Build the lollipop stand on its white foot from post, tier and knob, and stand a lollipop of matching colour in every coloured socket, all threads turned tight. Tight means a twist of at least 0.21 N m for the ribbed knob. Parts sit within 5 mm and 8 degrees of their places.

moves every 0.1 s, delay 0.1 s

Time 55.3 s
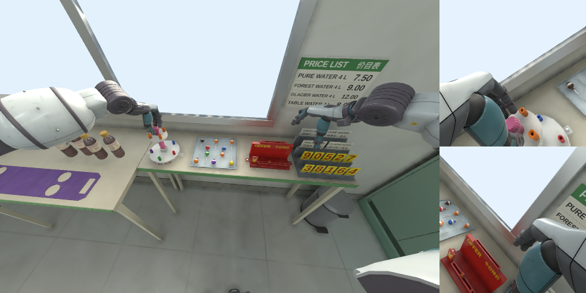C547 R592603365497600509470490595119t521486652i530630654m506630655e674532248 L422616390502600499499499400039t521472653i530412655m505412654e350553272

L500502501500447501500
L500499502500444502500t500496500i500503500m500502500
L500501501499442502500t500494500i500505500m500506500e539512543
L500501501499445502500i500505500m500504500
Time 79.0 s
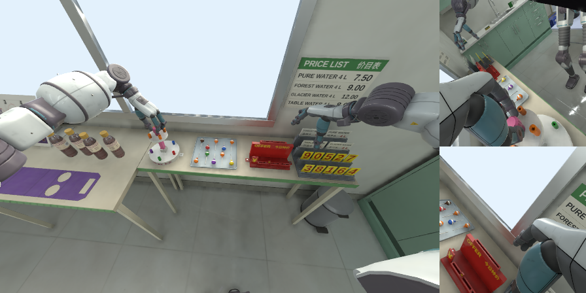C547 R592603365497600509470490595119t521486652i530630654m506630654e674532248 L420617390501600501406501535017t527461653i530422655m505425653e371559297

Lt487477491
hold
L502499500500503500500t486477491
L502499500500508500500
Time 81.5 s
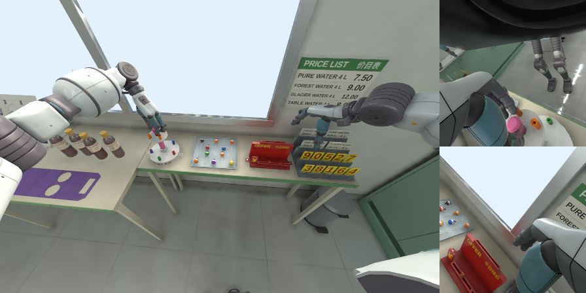C547 R592603365497600509470490595119t521486652i530630654m506630654e674532248 L421617390501600500419500558039t522472653i530413655m506412655e378559303

L500485500
L500478500
L500477499
L500479500
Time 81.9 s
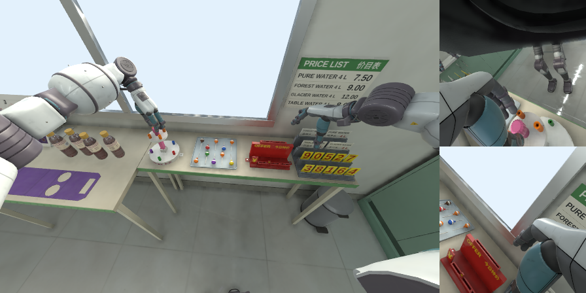C547 R592603365497600509470490595119t521486652i530630654m506630655e674532248 L421612390501600500419500558039t521472653i530413655m506412655e377556303

L500485500
L500493500
hold
L500499500
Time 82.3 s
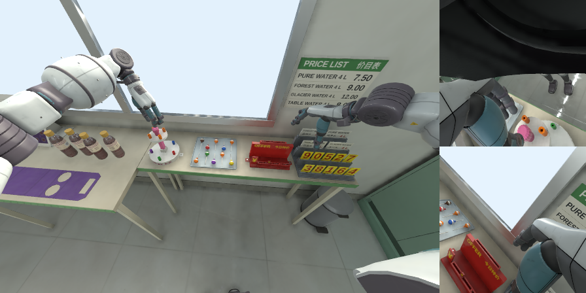C547 R592603365497600509470490595119t521486652i530630654m506630654e674532248 L421605390501600500419500558039t521472653i530413655m506412655e377553303

hold
hold
hold
Lt500501501i500498501m500501499
Lt500510502i498487502m500511493
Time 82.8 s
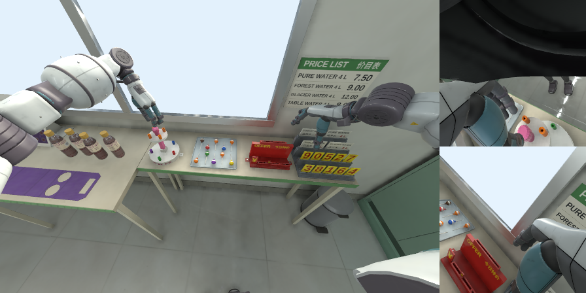C547 R592603365497600509470490595119t521486652i530630654m506630654e674532248 L421605390501600500419500558039t521472653i530413655m506412655e377553303

Lt500523502i495475502m501527474
Lt500534499i493466498m502531452
Lt501527498i494476497m502519454
Lt500519497i496485496
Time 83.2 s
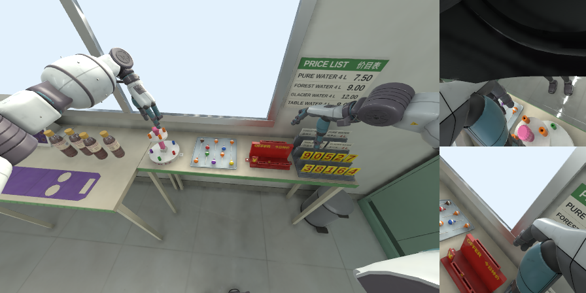C547 R592603365497600509470490595119t521486652i530630654m506630654e674532248 L421605390501600500419500558061t521495655i525385657m507441625e377553303

Lm501501490
Lm500499494
hold
L503501500500498500500t500494501i500503501
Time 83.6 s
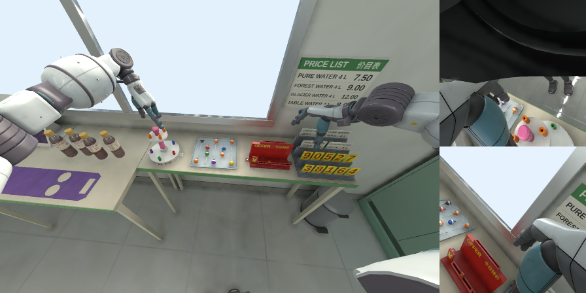C547 R592603365497600509470490595119t521486652i530630654m506630654e674532248 L421605390501600500419500558083t521513652i521371653m509447596e377553303

L510501501499492501500t500490501i500507501
L519503502499483502500t500488501i500510501e494500495
L528504502498474502500t500489500i500509500e489501491
L534505502498467502500t500490500i500508499
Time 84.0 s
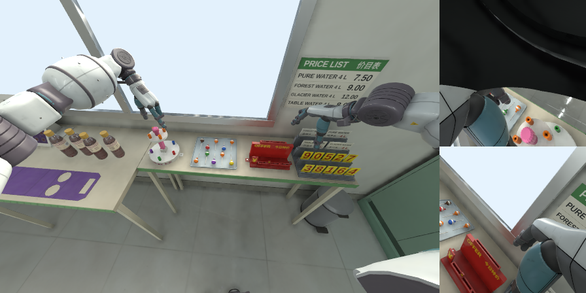C547 R592603365497600509470490595119t521486652i530630654m506630654e674532248 L425606391499600499412500548070t521503653i521380656m508446593e376553302

L537507502498465502500t500490500i500508500
L536508502499464502500t500489500i500510500
L536511502499464501500t500489500i500510500e486502487
L534513502499464500500t500490500i500510500e488500489
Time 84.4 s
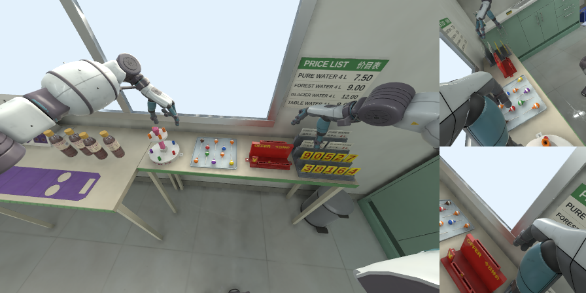C547 R592603365497600509470490595119t521486652i530630654m506630654e674532248 L439608391496600494400496502051t521490653i521392655m508446593e371555298

L533514502499465499500t500490500i500510500e491500491
L531516502499466499500t500491500i500511500e493500493
L529517502499468499500t500491500i501511500e495498496
L527516502499470499500t500498499i500505499m500500499
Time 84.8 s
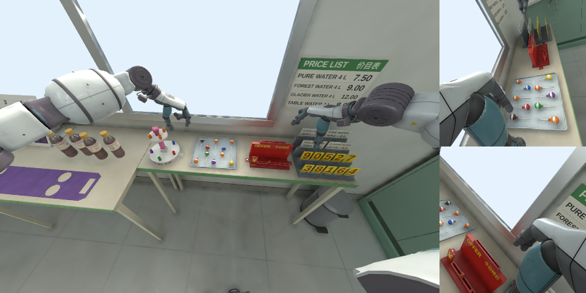C547 R592603365497600509470490595119t521486652i530630654m506630654e674532248 L453614392499599489411495454031t521477653i521405655m508446593e368555295

L525515501499472499500t500502500i500501500
L524515501499473500500t500501500i500502500
L523515501499474500500t500497500
L523513502500474500500t501493499i501506499e508498508
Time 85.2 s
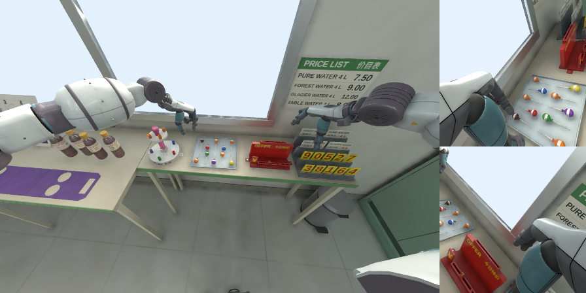C547 R592603365497600509470490595119t521486652i530630654m506630655e674532248 L463621393505599487437493423027t521475653i522410655m508446592e368554295

L522514501499474500500t500499500i500501500m500500501e511500510
L523515501499473500500e515504512
L525517501499472500500t500494499i501506499m500500499e519510514
L527518501499470500500t500501500i499500500m500499500e524513517
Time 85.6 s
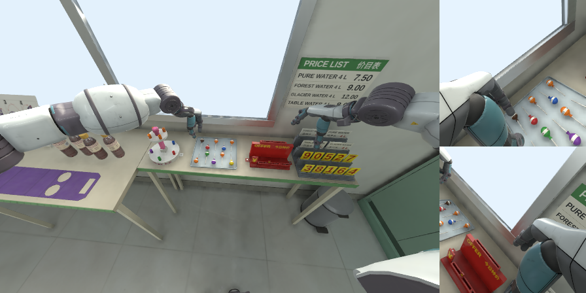C547 R592603365497600509470490595119t521486652i530630654m506630654e674532248 L473626393510599487470491405022t522472653i522413655m508446593e373554300

L528520501498468500500t500499500i500501500m500499500e530516520
L530521501498466501500t499502501i499497501m500500501e536518522
L531521501498465501500e542520524
L532521501498464501500e547520523
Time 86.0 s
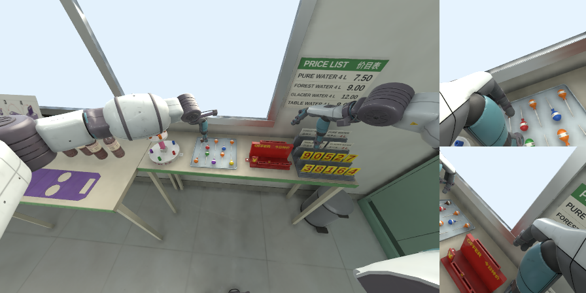C547 R592603365497600509470491595119t521486652i530630654m506630654e674532248 L484634394516598489514487402021t522471653i522414655m508445593e385561307

L531520501498464501500e551520522
L531518501498465501500e553520520
L529519500498467501500e552520517
L525517500498472501500
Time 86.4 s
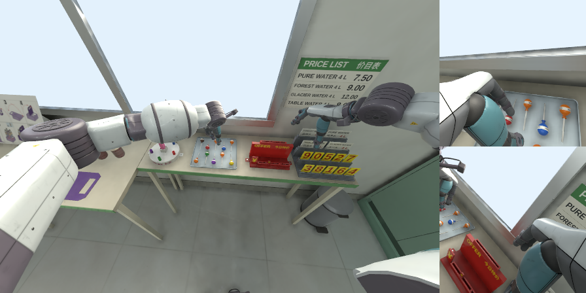C547 R592603365497600509470491595119t521486652i530630654m506630655e674532248 L497642395521598495560484422021t521471653i522413655m508446593e404569316

L519513500499479501500
L512509499499486501500
L506504499
hold
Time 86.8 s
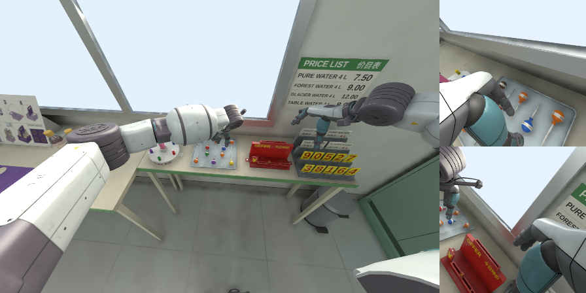C547 R592603365497600509470491595119t521486652i530630654m506630654e674532248 L505648395521598500582482445021t521471653i522413655m508446593e419575319

L500501500
hold
hold
L501509503
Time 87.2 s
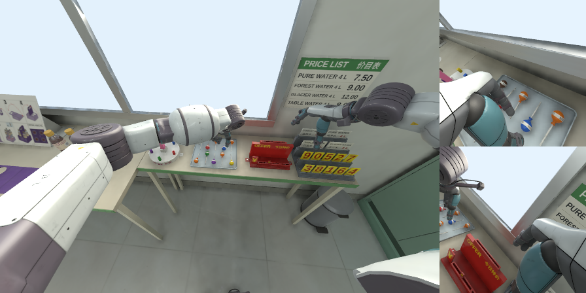C547 R592603365497600509470490595119t521486652i530630654m506630654e674532248 L506648395521598500582483446021t521471653i522413655m508446593e420576320

L502519505
L503525506e510509500
L503523506t500497500i500503500
L502518505t501495499i501505499m500500499
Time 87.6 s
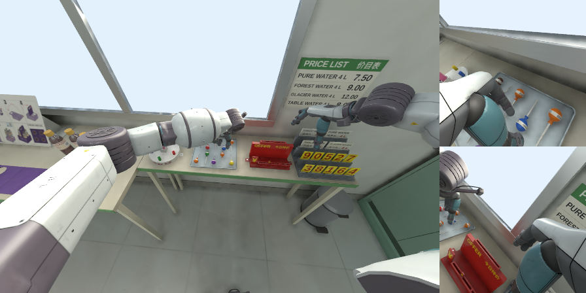C547 R592603365497600509470490595119t521486652i530630654m506630654e674532248 L506655397521598499582482446021t521471653i522413655m508446593e423578320

L502514502t500498500i500502500m501500500
L501506501501500500500m500500501
Lm500500501
L500501500
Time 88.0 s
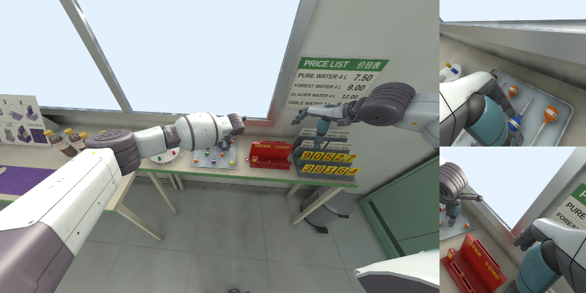C547 R592603365497600509470490595119t521486652i530630654m506630654e674532248 L507660398521598500582483446017t521468653i523416655m509446593e425581319

Lt500498500i500503500
Lt500494500i501506500
Li501506500
Lt500495500i501505500
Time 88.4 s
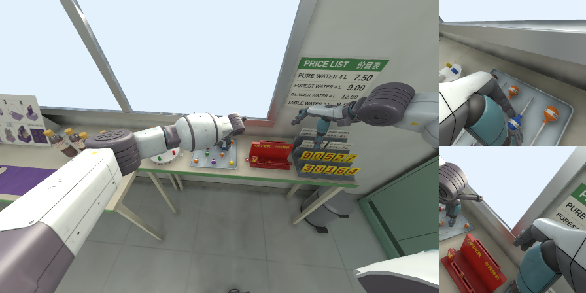C547 R592603365497600509470490595119t521486652i530630654m506630654e674532248 L507660398521598500582483446012t521465653i523420655m509446593e425581319

Lt500498499i500504499m500500499
Lt501493498i501508498m500500497
Lt501490497i502510497m500501496
Lm500500496
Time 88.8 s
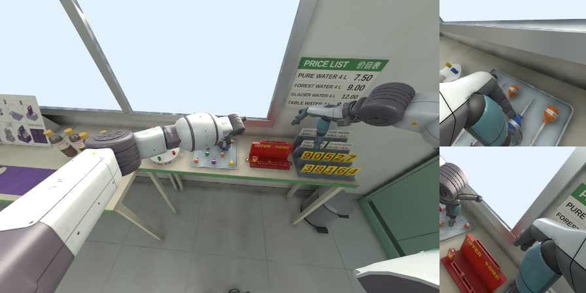C547 R592603365497600509470490595119t521486652i530630654m506630654e674532248 L507660398521598500582483446009t521464653i523422655m509446591e425581319

Lt501490497i501510497m500500496
Lt501490497m500500496
Lm500500496
L500499500t501493499i501507498m500500496
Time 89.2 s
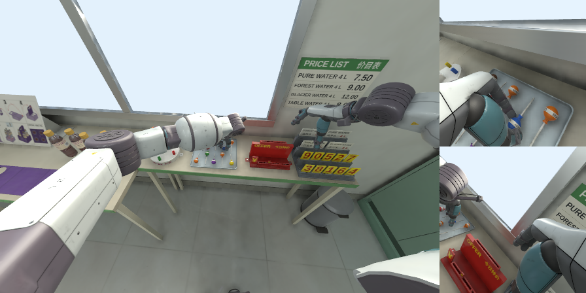C547 R592603365497600509470490595119t521486652i530630654m506630654e674532248 L507660398521598500582483446008t521463653i523422655m509446586e425581319

L500492500t501496500i501504499m500500496
L499484500
L496478501498502502500m500499498e496485504
L490477502496504504500i500504499e497481506
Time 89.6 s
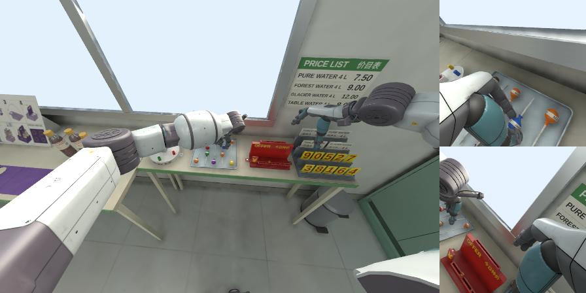C547 R592603365497600509470490595119t521486652i530630654m506630654e674532248 L507656398520598500582483446010t522464653i524422655m509446582e424580319

L478475507492509509500m500499500e497475507
L467478509486514513500t500494498i500505498e498472508
L459478511482518517500i501506498m500500499e502469509
L455480511479520519500t501493498i501507498e507470509
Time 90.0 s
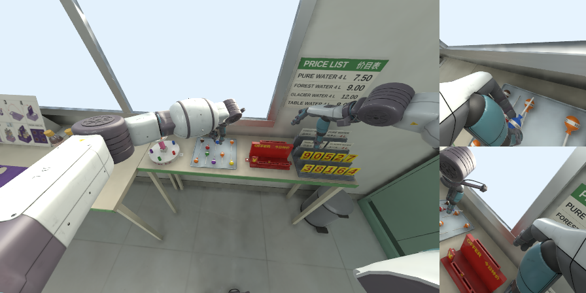C547 R592603365497600509470490595119t521486652i530630654m506630654e674532248 L496647400505599484575486436010t521464653i523422654m509445581e423570322

L454483510477520520500t501491498i501508498m500500498e512473509
L455487507477520520500t501490498i501509498e515478508
L456492506477520520500t501489497i501510497e516484506
L456491506477520520500e518487505
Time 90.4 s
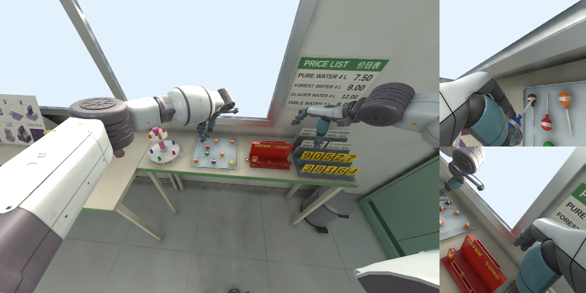C547 R592603365497600509470490595119t521486652i530630654m506630654e674532248 L475640402470585458559482421009t521463653i523422655m509445579e427559326

L455494505476519520500i502511497e517492504
L455495504476519519500e514495503
L455497503476519519500e510498502
L456495503477519519500e506498501
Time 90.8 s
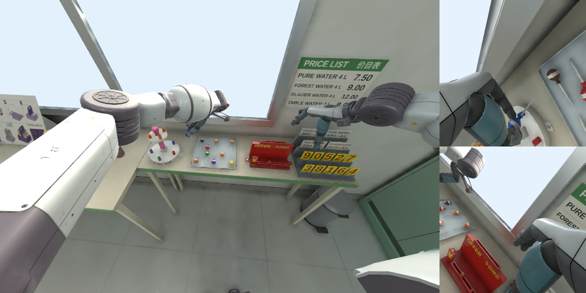C547 R592603365497600509470490595119t521486652i530630654m506630654e674532248 L455636404437555446543467416009t521463653i524422654m509445579e433556327

L459497502479518518500e502500500
L465499501483515515500e498500499
L474500500488511511500
L483501500492507507500t502493499i501507499
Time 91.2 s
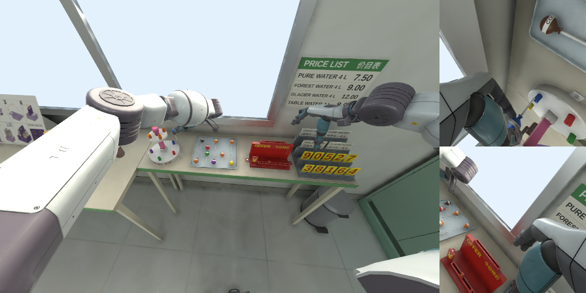C547 R592603365497600509470490595119t521486652i530630654m506630654e674532248 L438634405415523452533453418009t521463653i524422654m509445579e434555328

L492501500496504504500t501496499i500504499
Li500505499m500500501
Lm500500502
hold
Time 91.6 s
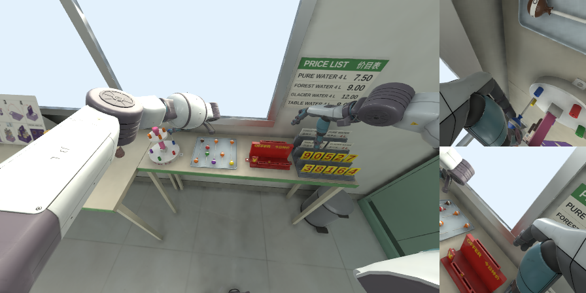C547 R592603365497600509470490595119t521486652i530630654m506630654e674532248 L434634405412516456531450419010t522463653i523421655m509445579e434556327

hold
L499501500499500499500
L498503500498500499500
L499504500
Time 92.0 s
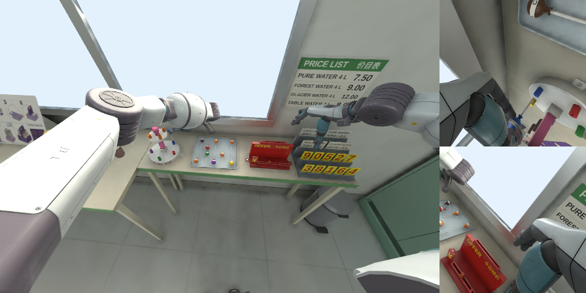C547 R592603365497600509470490595119t521486652i530630654m506630655e674532248 L434634405412517456531449420010t522463653i523421655m509445581e433556328

L500506500
L500506501
L500506500
hold
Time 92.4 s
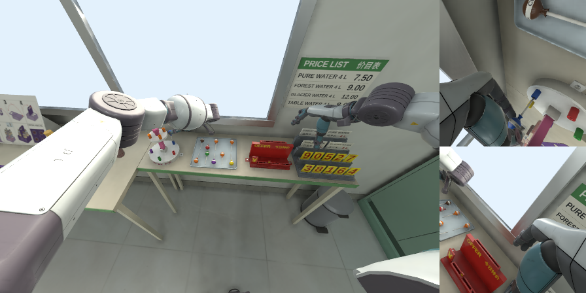C547 R592603365497600509470490595119t521486652i530630654m506630654e674532248 L434636405412516455531449420010t522463653i523421655m509445581e434557327

hold
hold
L500506500
L500511500
L500513500
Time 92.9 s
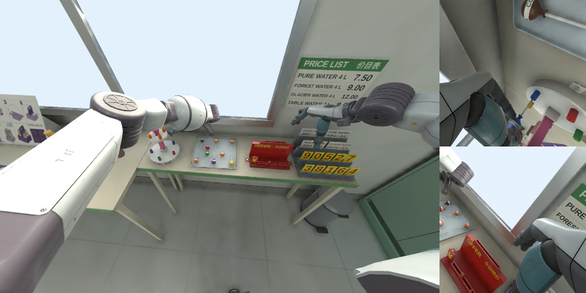C547 R592603365497600509470490595119t521486652i530630654m506630654e674532248 L434637405412516455531449420010t522463653i523421655m509445581e435558327

L500509501t500497499i500504499m500500501
L500505500t500499500i500501500m500500501
Lt500501500i500499500m500500499
L500500500m500500499
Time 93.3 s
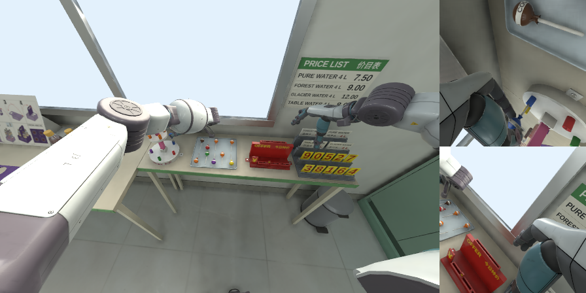C547 R592603365497600509470490595119t521486652i530630654m506630654e674532248 L434641405412516455531449420010t521464653i523421655m509445581e436561327

Lt500501500i500499500
Lt500501500i500499500
Lt500503500i499497500
Lt500506500i499493500m500500502
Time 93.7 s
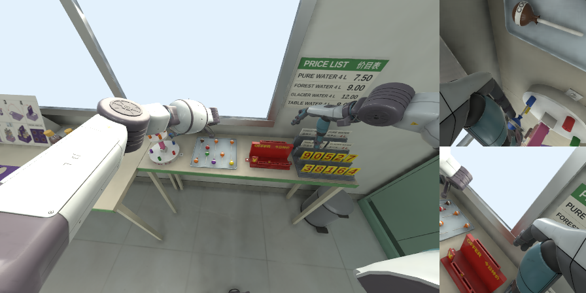C547 R592603365497600509470490595119t521486652i530630654m506630654e674532248 L434642405412516455531449420013t521465653i523419655m509445581e436562327

Lm500499505
Lm500500507
Lm500500507
Lm500500503
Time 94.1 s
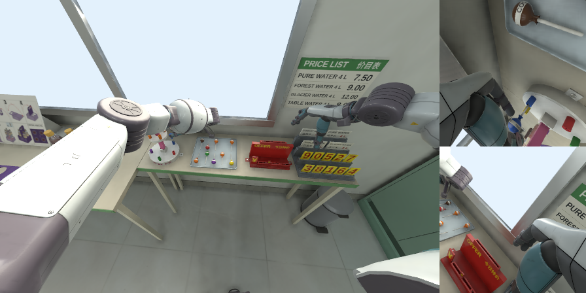C547 R592603365497600509470490595119t521486652i530630654m506630654e674532248 L434642405412516455531449420022t521471653i522413655m509445587e436562327

L501500501m499500503
L507499503
L514498506m500500502
L521497508501499499500m500500502
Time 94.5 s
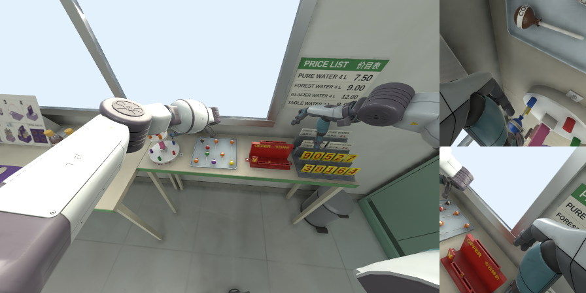C547 R592603365497600509470490595119t521486652i530630654m506630654e674532248 L436641406412516455531449420022t521471653i522412655m508445590e438562327

L525497506503497497500
L529498497509493493500m500501502e506503500
L531499487515488488500e489495500
L534499479519484484500e477489500
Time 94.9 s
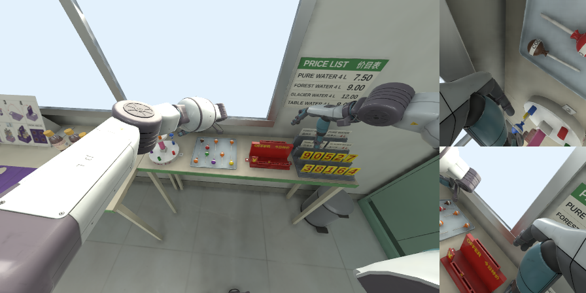C547 R592603365497600509470490595119t521486652i530630654m506630655e673532248 L447641406417527451533453418021t521471653i522412655m508446593e444564327

L538498475521482482500e472489499
L541501473522481481500
L541501473522480481500
L540501473522480481500
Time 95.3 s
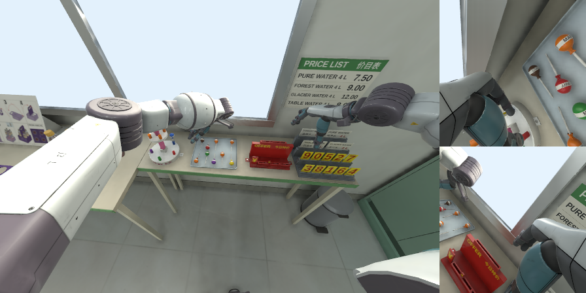C547 R592603365497600509470490595119t521486652i530630654m506630654e674532248 L464642396441561447544469416021t521471653i522412655m509446593e433560327

L540501472521480481500e468511491
L540501470522480480500e469514490
L540502469522480480500e472519488
L540503470522481480500e476524486
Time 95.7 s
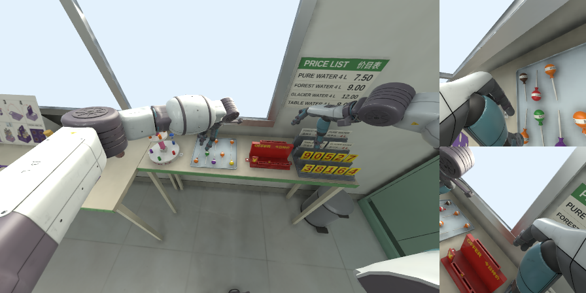C547 R592603365497600509470490595119t521486652i530630654m506630654e674532248 L483644385476588460560481422021t521471653i522412655m509446593e420564323

L540504470521481481500e482528486
L541505469521481481500e487531486
L540506469521481481500e491533486
L535504472519483483500e497530487
